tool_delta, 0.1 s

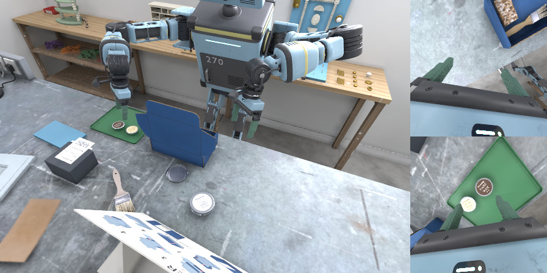R -342 600 783, -14 99 -9, -54 0 84, 75. L 149 555 649, -14 97 -18, -38 12 92, 110. Base. Camera 698, 2 69 73, 100 -2 0

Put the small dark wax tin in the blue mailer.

R509519509498500511500 L500500500500500500501 B500500500
